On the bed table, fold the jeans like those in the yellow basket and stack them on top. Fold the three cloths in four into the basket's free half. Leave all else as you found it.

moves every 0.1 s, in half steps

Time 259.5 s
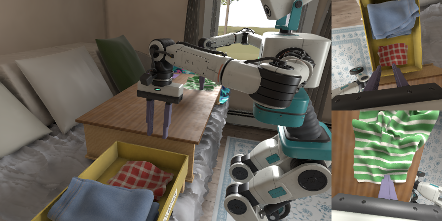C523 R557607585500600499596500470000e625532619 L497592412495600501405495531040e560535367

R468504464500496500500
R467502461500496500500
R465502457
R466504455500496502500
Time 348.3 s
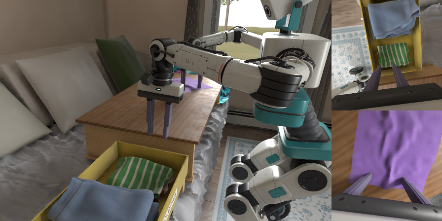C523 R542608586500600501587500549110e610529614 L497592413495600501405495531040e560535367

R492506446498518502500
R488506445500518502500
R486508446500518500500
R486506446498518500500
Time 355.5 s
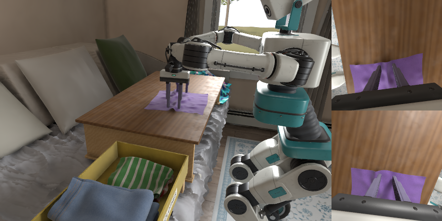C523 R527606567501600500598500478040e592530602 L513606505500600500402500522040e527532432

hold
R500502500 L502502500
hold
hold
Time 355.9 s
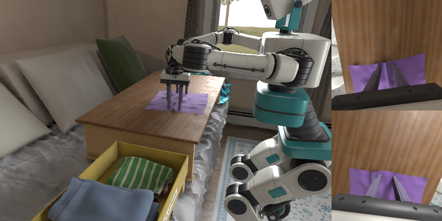C523 R526607567500600500598500479040e592531602 L514607506500600500403500522040e527533432

L500500500500498500497
R500504500 L500502500500498500496
R500506500 L500506500500500500509
R500508500 L500508500
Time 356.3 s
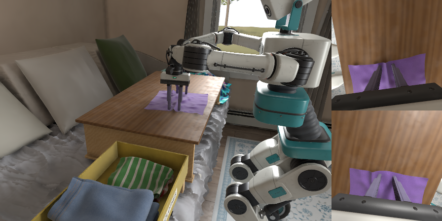C523 R526608567500600500598500479040e592531602 L514608506500600500402500522036e527533432

R500510500 L500510500
L500510500
R500510500500500500495 L500510500498500500496
hold
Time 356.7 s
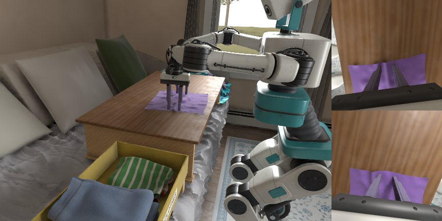C523 R526608567500600501598500479040e592531601 L513608506500600500402500522039e527533432

R500508500
L500508500
hold
hold
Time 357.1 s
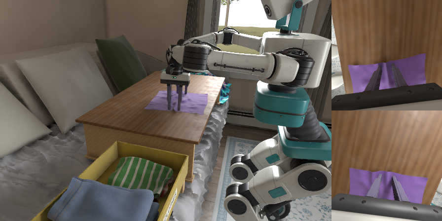C523 R526608567500600501598500479036e592531601 L513608506500600500402500522036e527533432

R500508500500500500496 L500510500500500498496
hold
R500508500498500498495 L498508500500500500495
hold
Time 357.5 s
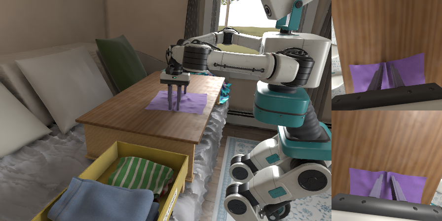C523 R526608567501600500598499478027e592531601 L513608506500600500402500522027e527533432

R500508502500500500496 L500510498500500500496
hold
R502508500500500500497 L500510498500500500497
hold
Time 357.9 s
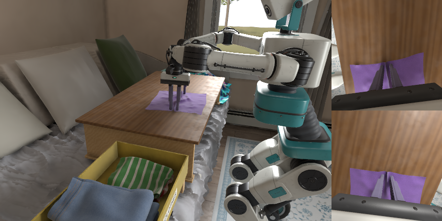C523 R526608567500600500598500479020e592531602 L514608506500600500402500522021e527533432

R502510502500500498497 L498510498498500500497
hold
R500510502500500500496 L500510500500500500496
hold
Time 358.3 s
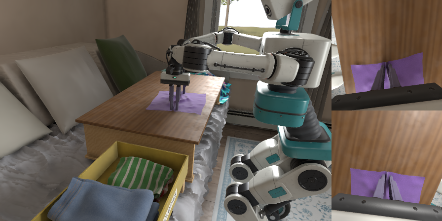C523 R526608567500600501598500479014e592531601 L514608506500600500402500522014e527533432

R502510500500500498493 L500512500500500498493
R502510500498500498493 L498510500500500498493
R500512500498500500495
L498510498500500500495
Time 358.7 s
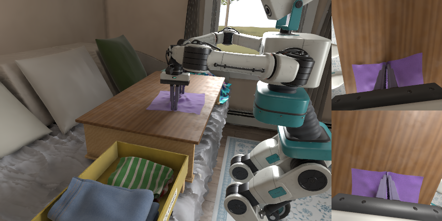C523 R526608567500600500598500479005e592531602 L513608506500600500402500522002e527533432

hold
R500510500500500498500 L500512498
hold
L500510498
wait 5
R502512500
hold
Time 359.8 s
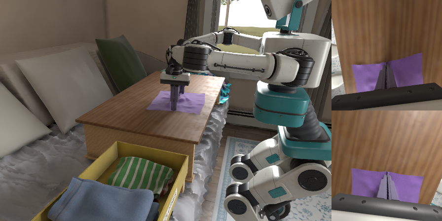C523 R526608567500600501598500479002e592531601 L513608506500600501402500522002e527533432

L500512498
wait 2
R500494500500500500500 L498494498498502502500
R500478500500500502500 L496478497500502502500
R498462500501502504500 L496462499501502504500
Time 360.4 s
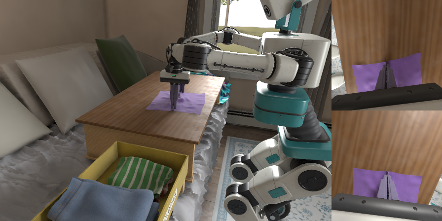C523 R526604567499600501598501478002e592530602 L513604505499600500403499523002e527532432

R498458498501502504500 L494458497501502504500
R496460499501500504500 L493460497501500504500
R496462499501500504500 L491460496501500504500
R494460497501502504500 L489460496499502504500
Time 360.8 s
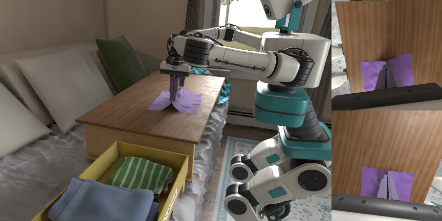C523 R525595566495600502597505478002e594526602 L511595505495600501403495523002e527528430

R493460495501504504500 L487462495499504504500
R491460494501504504500 L485460495501504504500
R489460494501504504500 L481460492501504506500e506474491
R485460491501504506500 L479460494501504506500
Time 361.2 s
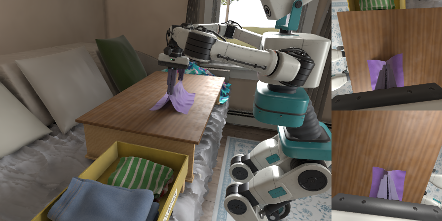C523 R523586565492600503596509475002e594522601 L507586503491600502404491526002e528523429

R483458491501504506500 L477460494501502504500
R481460490501504504500 L473460491501502504500
R478460490501504504500 L469460490501504506500
R476460487501504506500 L467458490501504506500
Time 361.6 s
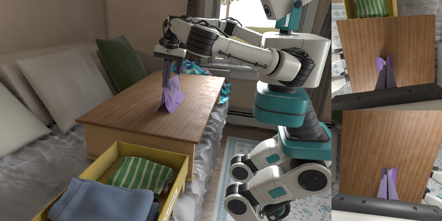C523 R519577563488599504595512472002e592518598 L501577502488599503405487529002e529520427

R476458485501504506500 L465458489501504506500
R474458485501502506500 L463460489501504506500
R474462485503502505500 L466462487501502506500
R485478491502502502500 L479478492
